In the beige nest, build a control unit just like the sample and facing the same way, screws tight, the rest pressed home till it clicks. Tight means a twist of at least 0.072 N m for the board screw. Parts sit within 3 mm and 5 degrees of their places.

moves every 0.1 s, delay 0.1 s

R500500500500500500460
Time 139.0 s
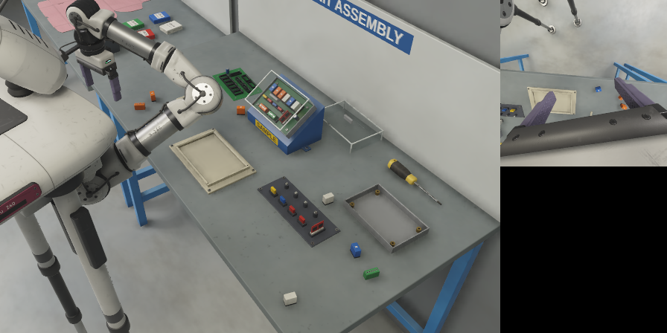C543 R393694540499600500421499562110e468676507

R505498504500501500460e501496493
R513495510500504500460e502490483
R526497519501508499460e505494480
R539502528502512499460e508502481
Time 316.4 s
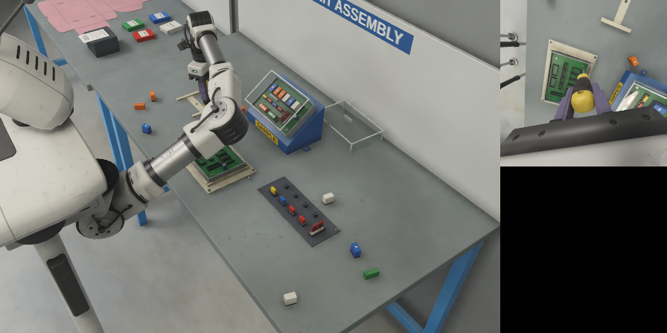C543 R463714564501600500553499585031e482673477

R498503499500561500500e501504501
R498503500500561501500e501503501
R497503500500561501500e502506503
R497503501500562500500
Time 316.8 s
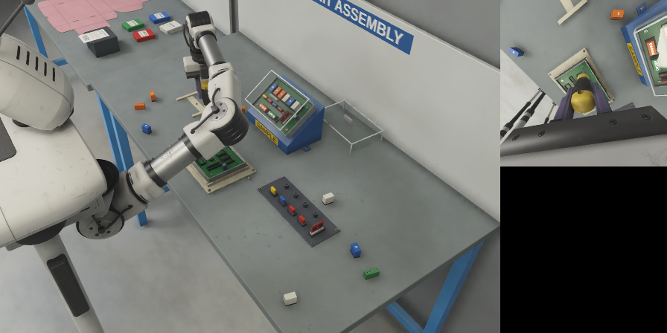C543 R463714564501600500599499512031e482674477

R497503501500562500500e500502502
R498503501501561501500e501503501
R498503502501561501500e502505502
R499503502501561501500e501502502
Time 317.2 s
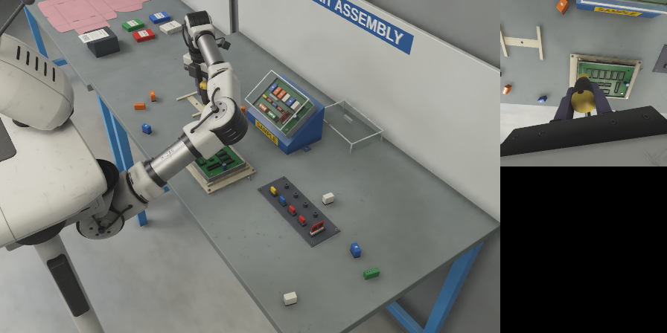C543 R462714564501600500571499430031e482674478

R499503503501561500500e500501501
R500503502501562500500e500502501
R501503502501562500500e501503501
R501502502501557501500e502504501
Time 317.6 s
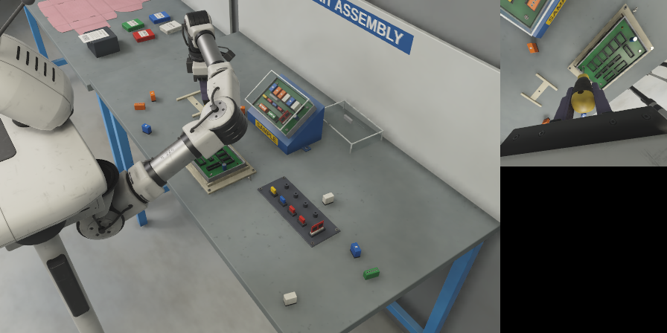C543 R462714565501600500490500400031e482674478

R501501501501529501500
R500499501500499500500
R500500500500500500500
hold
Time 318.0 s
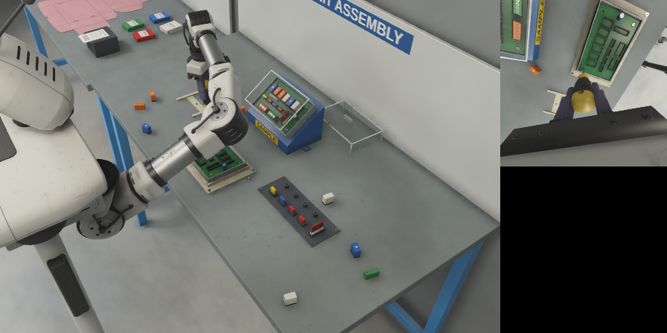C543 R462714565500600499460500408031e482675479

hold
R500500500500500500500
hold
R500500500500501500500
R500500500500506500500
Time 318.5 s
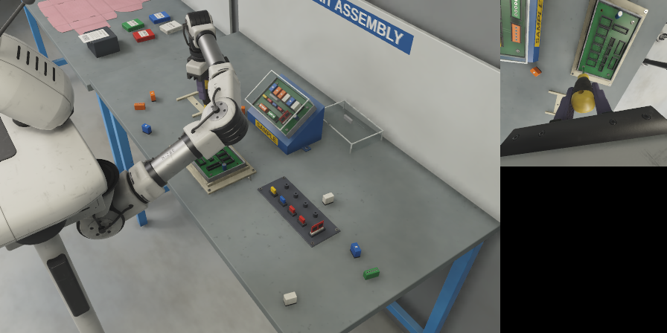C543 R462714565500600500456500410031e482675479

R500499500500508500500
R500497500
R500494500
R500490500
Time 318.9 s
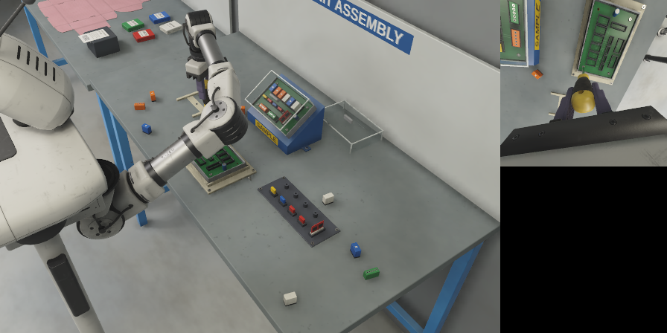C543 R462714565500600500451500413031e482674478

R501488497500502501500
R503487487501504502500
R508489473502505504500
R514492454501507506500
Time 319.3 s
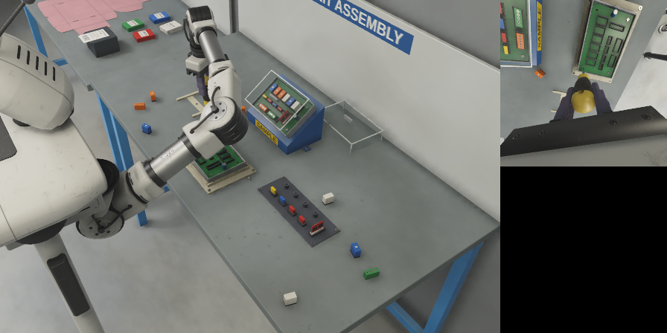C543 R463709562499600504449503414031e482672476

R519497439498509507500
R520499433498509509490e514510436
R519499432499509509490e510516434
R520500431498509509490
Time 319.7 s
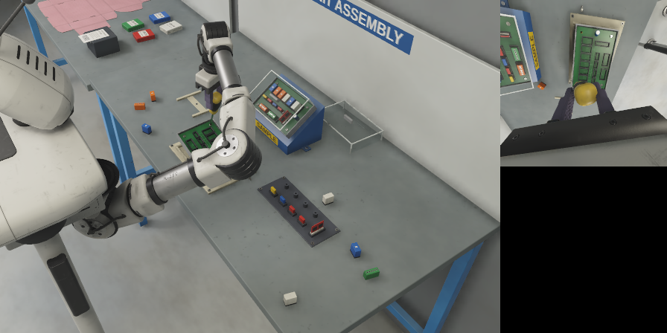C543 R471707540490598514439506421035e489675449

R520499435500509509490
R520499437503508509490
R520500437504508508490e489527435
R521503437505508507500e482527436
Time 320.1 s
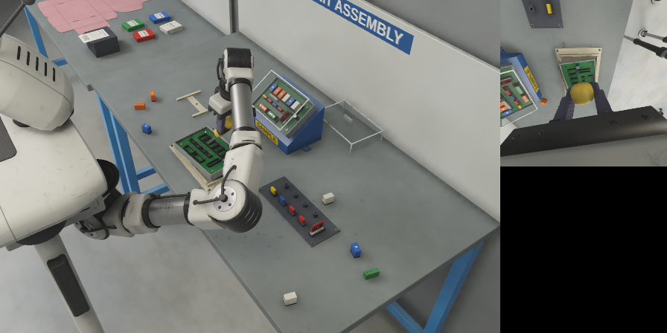C543 R480706512481596520429501429032e489683419

R521508439506508506500e472520435
R520515440507508506500e468525439
R517523447507508506500
R513532461506507505500
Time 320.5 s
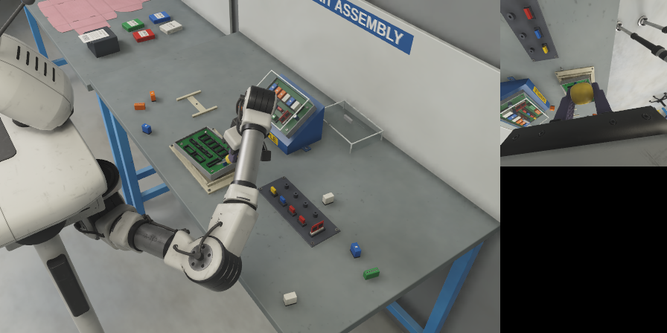C543 R489711486475591532421501439031e479694392

R508533476504505504500
R504524489502503502500
R501513497
R500505499
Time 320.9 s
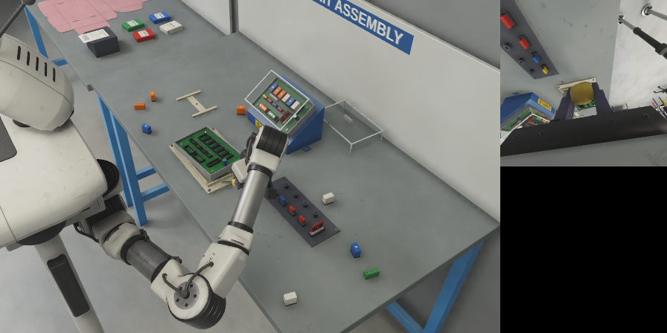C543 R493723477474588539417500444031e471708380

hold
hold
hold
R505507493498500499507
R510515485495500496500
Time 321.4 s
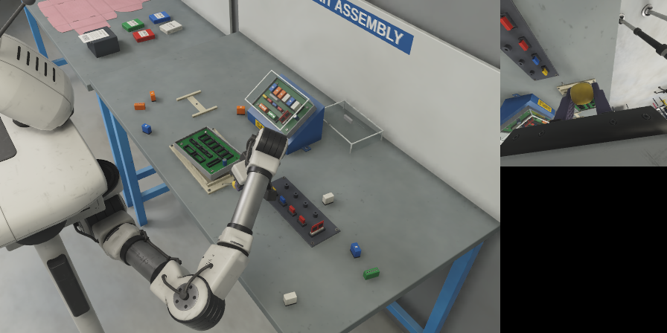C543 R493724477474588539417500444031e471708380

R515522478491500494500
R516527475489500493500e494500495
R516531475488500492500e493503493
R515535476487500492507
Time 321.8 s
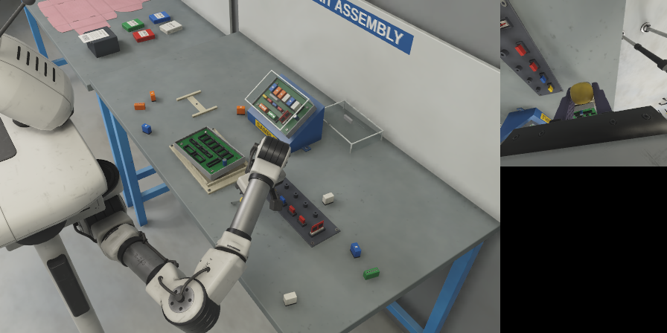C543 R498732469481594529417500444032e468709377

R514537480487500491500
R512538483487500491500
R509536487488500492500
R506532490490500493500
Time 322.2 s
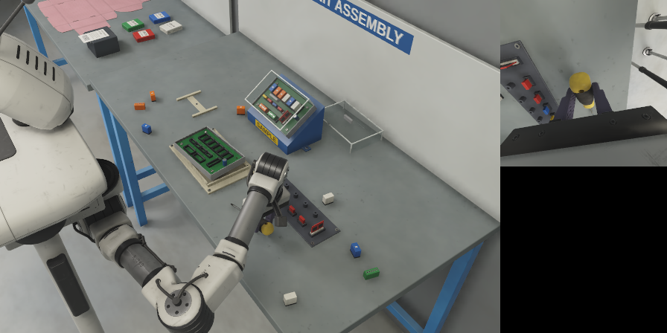C543 R504748460492599511417500444032e466709375

R503523494493499495500
R501514498496500497500
R501508499497500499500
hold
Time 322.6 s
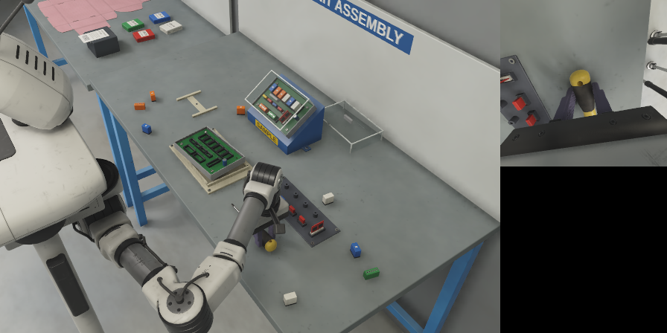C543 R506757457500600501417501444032e466709376

hold
hold
R500502500500500500490
R500500500500500500515
